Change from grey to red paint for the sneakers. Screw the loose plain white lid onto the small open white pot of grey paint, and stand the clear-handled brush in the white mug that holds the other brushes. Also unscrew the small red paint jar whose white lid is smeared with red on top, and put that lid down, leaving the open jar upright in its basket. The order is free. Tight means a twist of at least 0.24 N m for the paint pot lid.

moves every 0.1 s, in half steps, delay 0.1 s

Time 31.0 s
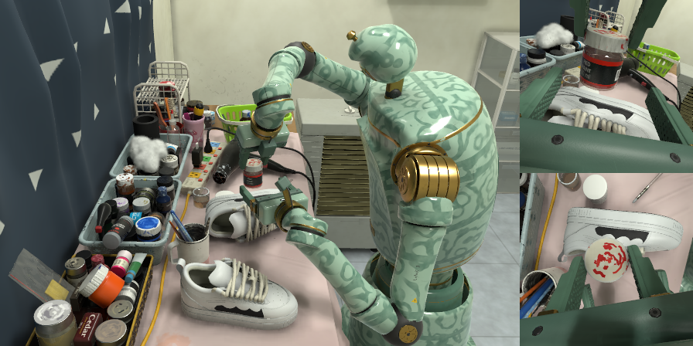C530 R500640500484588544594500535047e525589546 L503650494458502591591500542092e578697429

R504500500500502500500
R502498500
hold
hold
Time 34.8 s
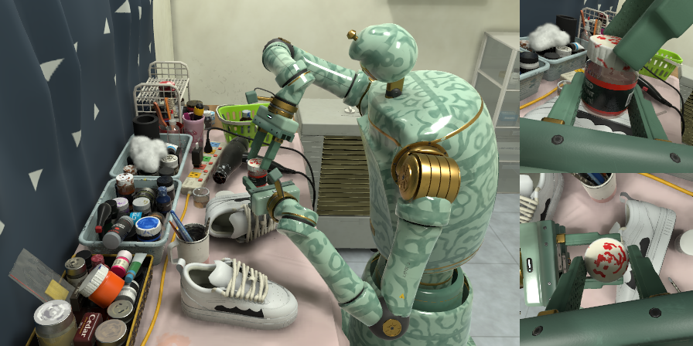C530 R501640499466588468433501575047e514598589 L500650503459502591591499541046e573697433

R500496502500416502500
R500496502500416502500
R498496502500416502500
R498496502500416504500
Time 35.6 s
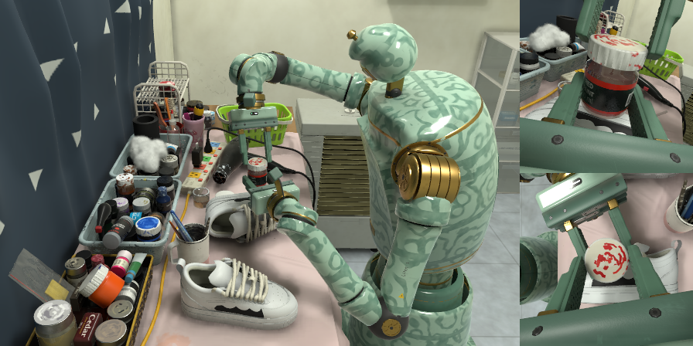C530 R501640499519588457407502463047e512607591 L499650503458502591591500542046e573697433

R498496502498416504500
R498496502498416504500
R498496502500416504500
R498496502500416504500
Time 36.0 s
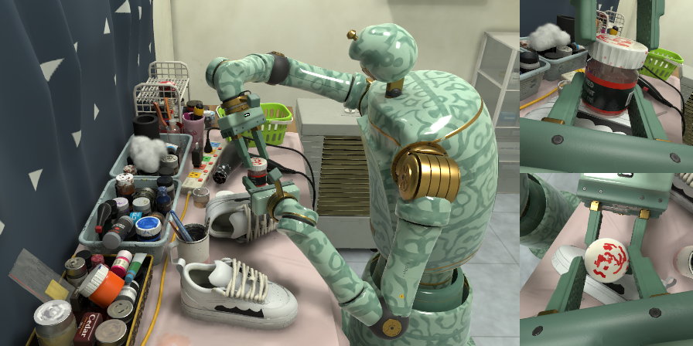C530 R501640499540588475446500416047e512603577 L499650503458502591591499542046e573697434

R498496500500420502500
R498498502500434502500
R500496500502452502500
R500496502502474502500
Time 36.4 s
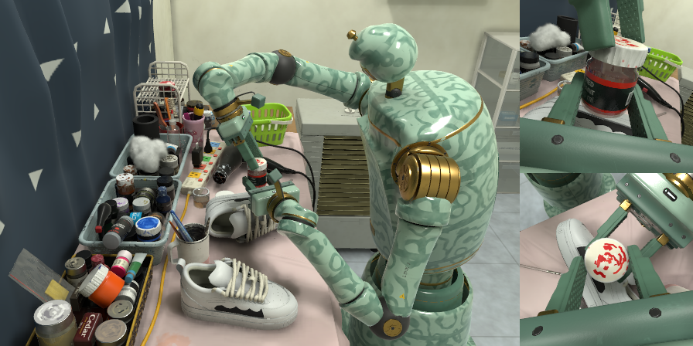C530 R501640500548588494488499401047e514599565 L499651503458501591591499542046e573697434

hold
R498498502
R498498500502500500500
hold
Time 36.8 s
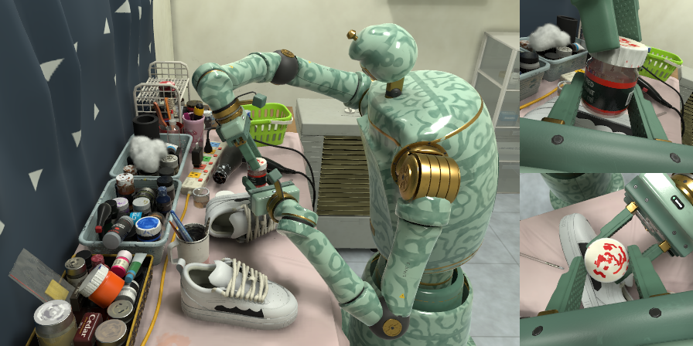C530 R501640500548588497496499400047e516598561 L499651503458502591591499542045e573697434

R500496500
L502498500500500500500
hold
hold
hold
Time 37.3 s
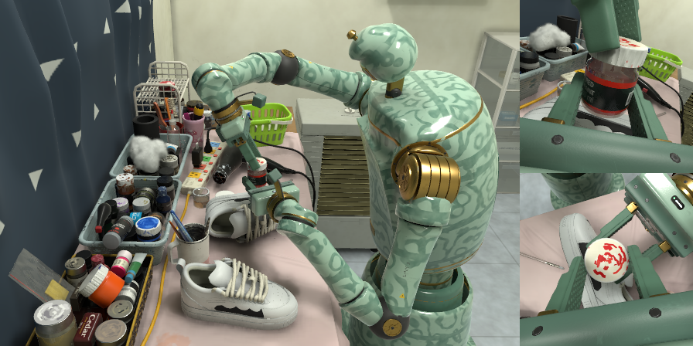C530 R501640500548588498496499400047e516598561 L499650503458501591591498542045e573697434

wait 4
L502498500500500500534
hold
hold
R502498500
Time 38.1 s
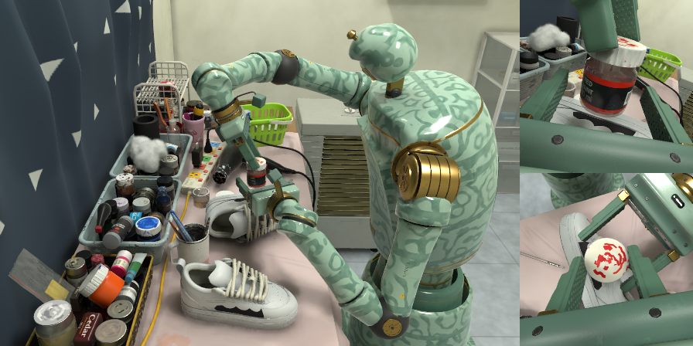C530 R501640500548588498496500400047e516598560 L500650503458501591591498542079e573697434

L500500500500500500505
R492498502500514500500 L508498484498500502500
R476498504502534500500 L520496460498500504506
R460500504500558498500 L530494432496500500500
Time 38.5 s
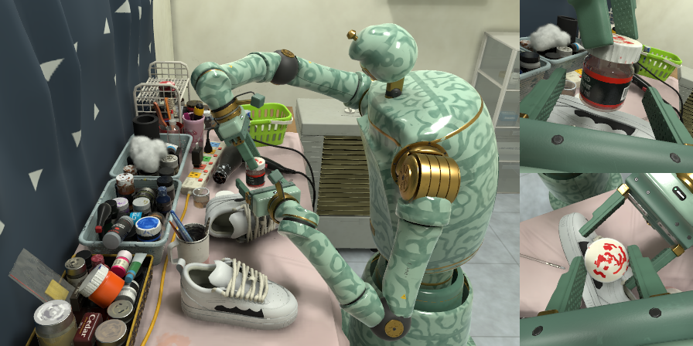C530 R499640500547588493485501401047e515598562 L501650499458502591591500542090e576697431

R448500506500576498500 L532492410494496494500
R440500508500586498500 L526492398490490488500e540474438
R438498508502590498500 L517494392484484480500e532466434
R436498506500590498500 L506498394480478476500e522458430
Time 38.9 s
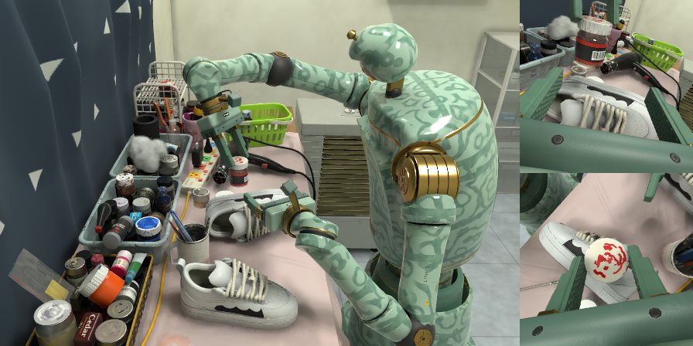C530 R487640501536588469433502426047e512603574 L506649479453512587588495548090e584691418

R436498506500590500500 L500500398478472474500e520454430
R438500508500590500500 L496500400480468476500e520456438
R438498508500590500500 L496498400480466478500e522456446
R438500508500588498500 L496498398482464480500
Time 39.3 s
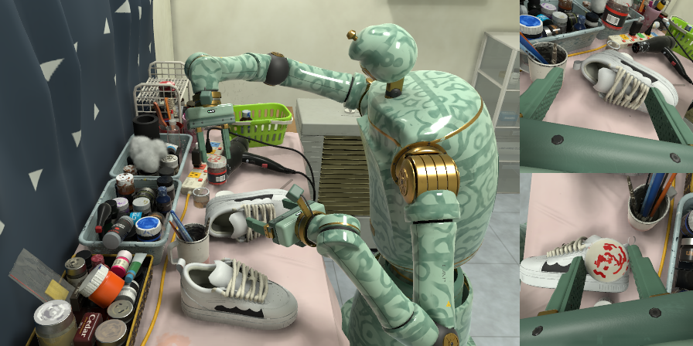C530 R473641502510588454402502482047e511606584 L506649458440533573574489566090e588682405

R438498508502588498500 L496496398484462484500
R438500508502590500500 L496498396484460486500
R438500508502590500500 L496496396486458488500
R438500508500590500500 L496494396488458492500
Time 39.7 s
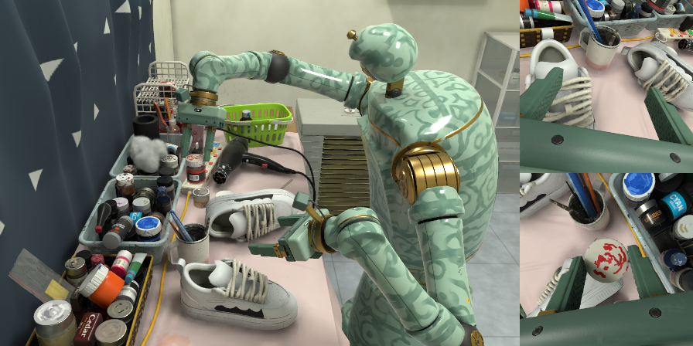C530 R462641503485589456407502538047e512605586 L506649439429546553555490583090e593676399

R438500508500590500500 L496494394488456494500e522484490
R438500508502590500500e502488446 L496494394488456498500
R438502508504588500500 L498494394490456502500
R442520508502586500500 L498494408494462504500
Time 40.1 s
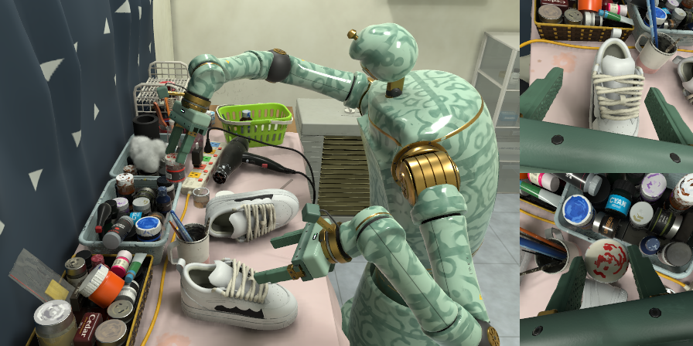C530 R447641505460589478455503589047e512602575 L505648415417551523524497597090e599672397

R444542508502582502500 L500494428496470504500
R460568506502562502500 L500496454496480502500
R478590504502534502500
R492596502502512502500
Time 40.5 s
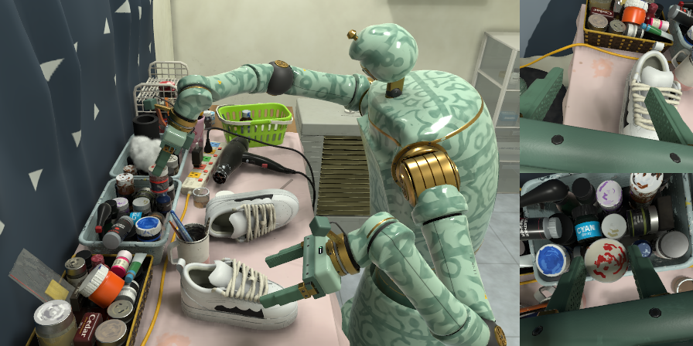C530 R438654506454589497498502600047e513608561 L505647405414550509510499600090e601672397

R500590502
R502574500 L502498500
R502560500
R502540502
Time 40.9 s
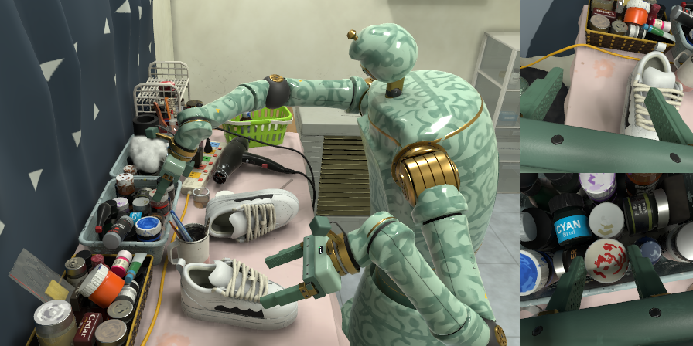C530 R438670506454589498499501600047e511616562 L505647405414550509510499600090e601672397

R502522502
R502510502
hold
hold
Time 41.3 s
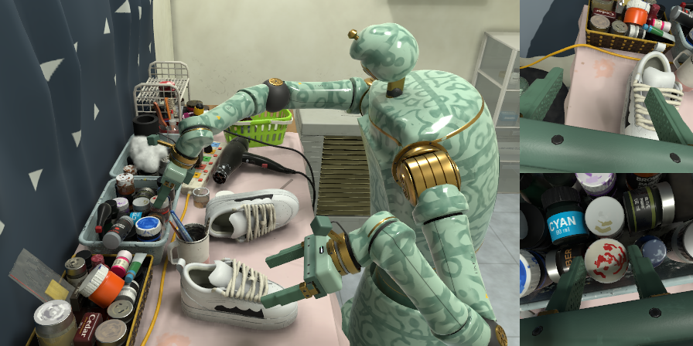C530 R438673506453588498498501600047e511618562 L505647405414550509510499600090e601672397

hold
L500498500
hold
L498498502
L498498502
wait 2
R500512502500498498500
R500514500500486498500
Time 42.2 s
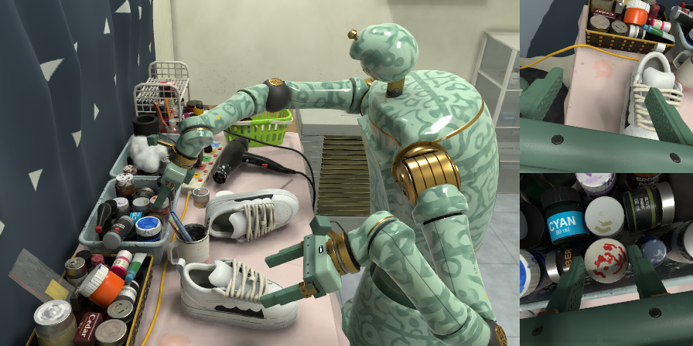C530 R438673506453588498498501600047e511619562 L505647405414550509510499600090e601672397

R500516502500472498500
R502516502500464498500
R500518502500462498500
R500518502500462498500
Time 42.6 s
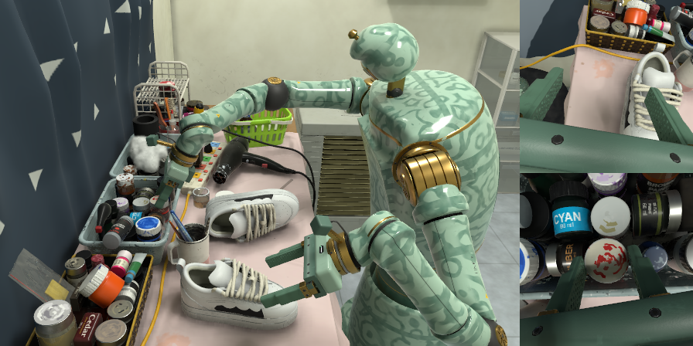C530 R438673506453588489479501598047e510619568 L505647405414550509510499600090e601672397

R500518502500462498500
R500518502502462498500
R500520502502464498500
R500520502502464498500
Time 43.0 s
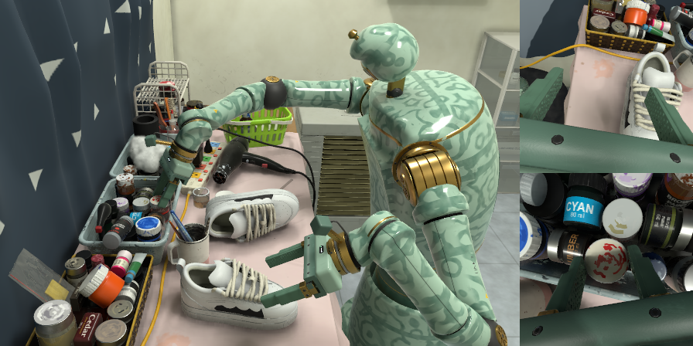C530 R438673506458588477453500588047e509621573 L505647405414550509510499600090e601672397

R500520502502462498500
R498520502502462498500
R498520502502466498500
R500520502502478498500
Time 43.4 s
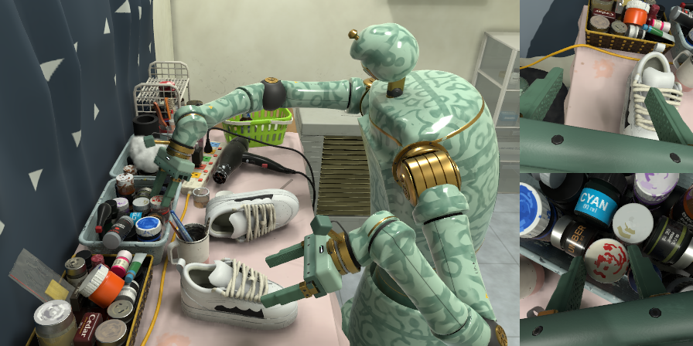C530 R438673506465588467432501573047e509623575 L505647405414550509510499600090e601672397

hold
hold
R498502500500500500500
R498502502
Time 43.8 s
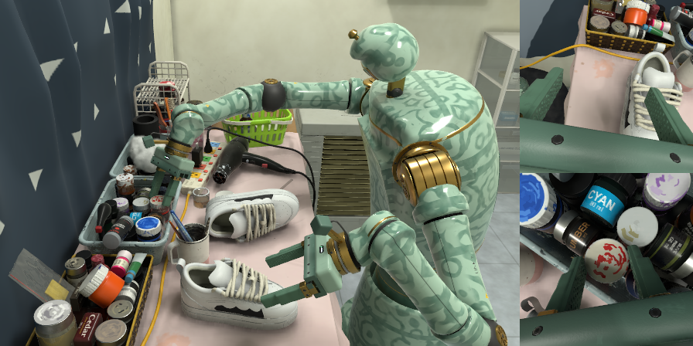C530 R438673506467587464427501569047e509623575 L505647405414550509510499600090e601672397

R500500502502500498500
R502476502
R504444502
R514424512
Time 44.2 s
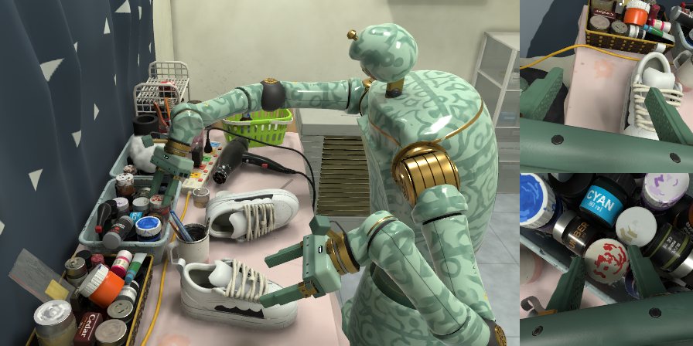C530 R438672506468588465428501569047e509622575 L504647405414550509510499600090e601672397

R526426524
R532448532
R532472532
R522492520
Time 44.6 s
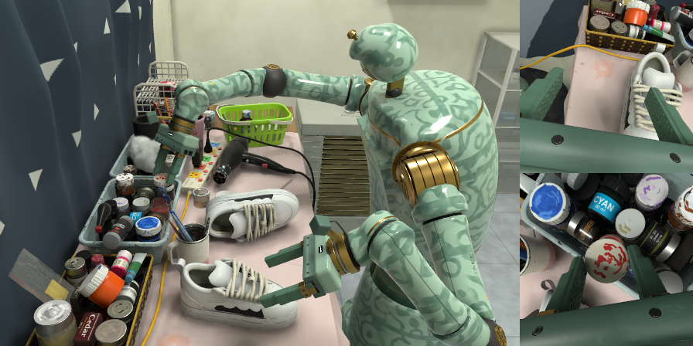C530 R442658510467588465428500569047e510613582 L505647405414550509510499600090e601672397

R510498508
hold
hold
R520496516500514500500
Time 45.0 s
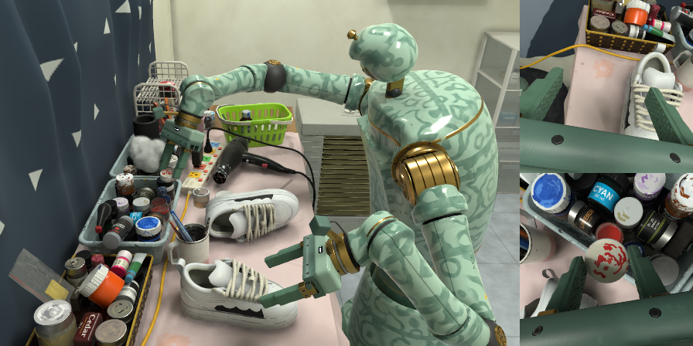C530 R445657513468588465428501569047e510613587 L504647405414550509510499600090e601672397

R542494534502530500500
R562494550502544498500
R576498558500552498500
R582502564500558496500
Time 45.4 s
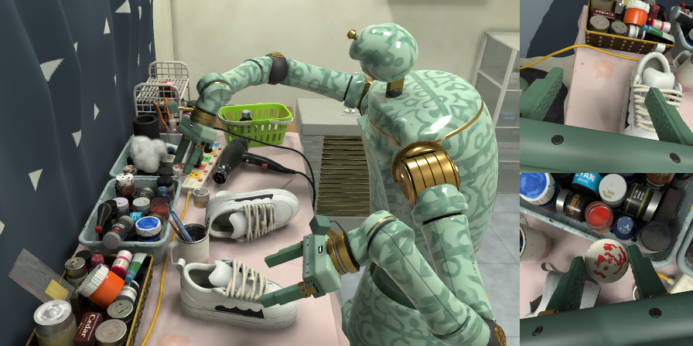C530 R454656520460588474446500584047e512609595 L504647405414550509510499600090e601672397

R584504566500560496500
R584504564502560496500
R584506564502560498500
R584506566502560496500
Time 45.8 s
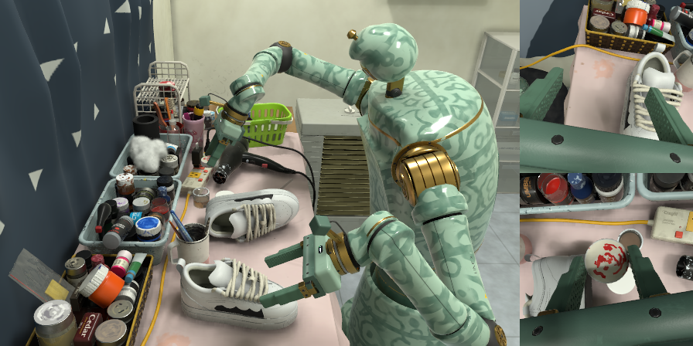C530 R473657536453588494490501600047e518602609 L504647405414550509510499600090e601672397

R584508566502560496500
R582512564502562496500
R580520562502562498500
R574538558502564498500
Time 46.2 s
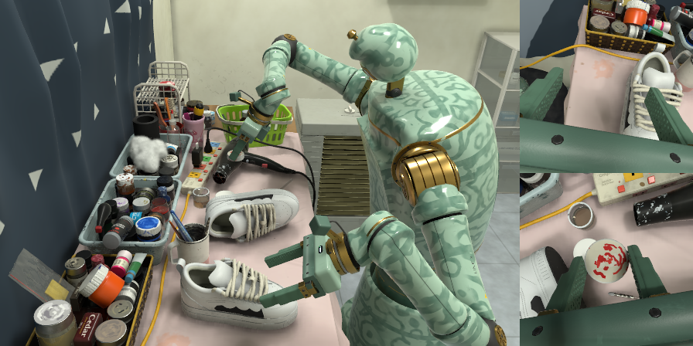C530 R489659549455588514533501594047e521599613 L505647405414550509510499600090e601672397

R564558550502564496500
R546580534502556496500
R528594520502546498500
R512600510500538498500
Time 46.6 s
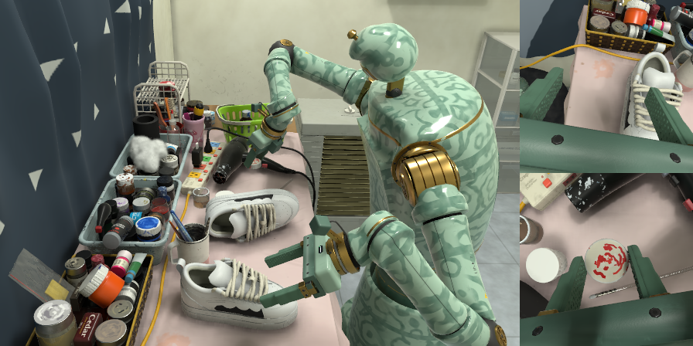C530 R499674557466589531567500574047e518607610 L505647405414550509510499600090e601672397

R504598504500532500500
R502584502500524500500
R502564500500516500500
R502540500
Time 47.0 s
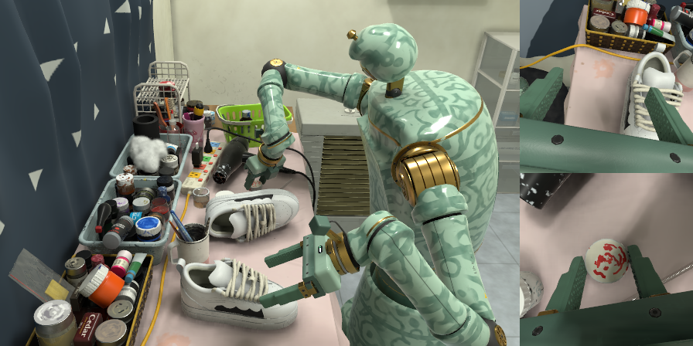C530 R500692557473589537580499560047e514619606 L504647405414551509510499600090e601672397

R502522500
R500510500
hold
hold
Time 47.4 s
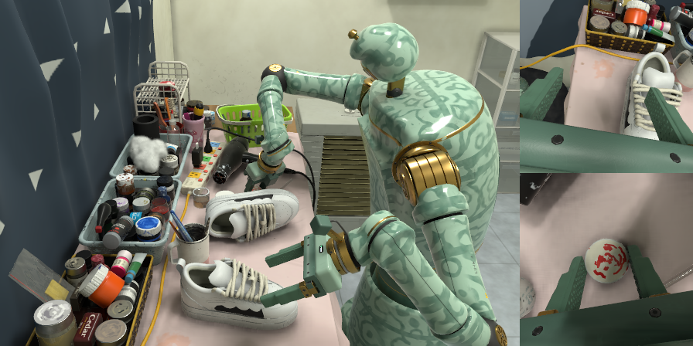C530 R500694557472589537581500559047e514621605 L505647405414550509510499600090e601672397

R500508500500500498516
hold
hold
hold
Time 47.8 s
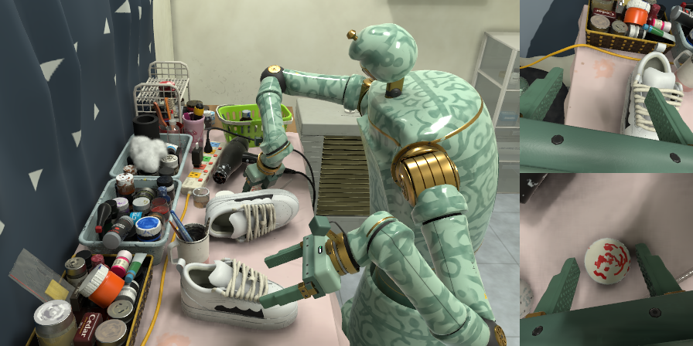C530 R500695557473589537581500559063e514622605 L504647405414550509510499600090e601672397

hold
hold
R502470500496504502500
R506446502488512502489
R526448508470536504500
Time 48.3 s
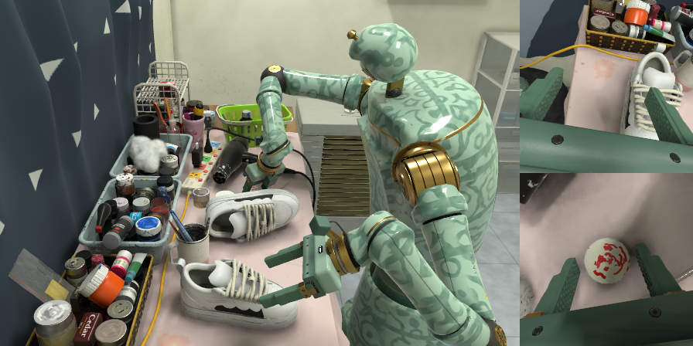C530 R500692557473589536582501558063e515619608 L504647405414550509510499600090e601672397

R548470516450564504479
R564488526442580500500
R572498532444586496492
R574506532448588490500
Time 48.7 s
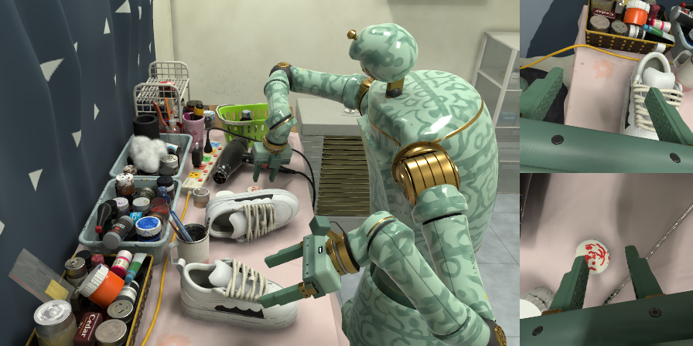C530 R510686561483598513598515513034e527629629 L504647405414550509510499600090e601672397

R570510528452586486500
R548520520464572488500
R522524510478556492500e552524534
R508518502490530496500
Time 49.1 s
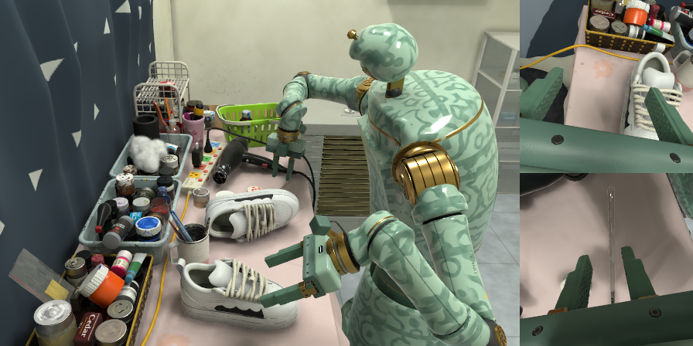C530 R522689566492599490589503455034e544639642 L505647405414550509510499600090e601672397

hold
hold
R500500500500500500500
R500500500
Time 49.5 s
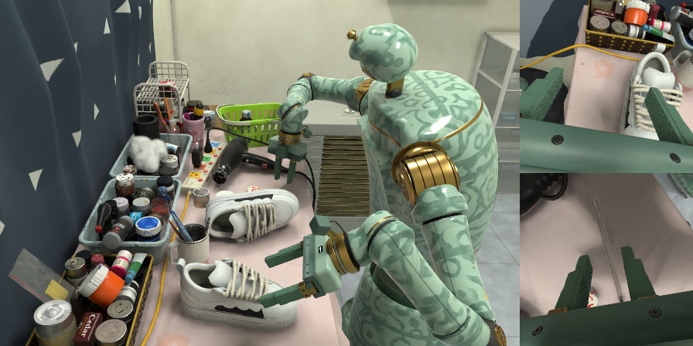C530 R522690566492599488585501447034e545639643 L504647405414550509510499600090e601672397

hold
R502502500
R500504500
R500506500
R502508498500502498500
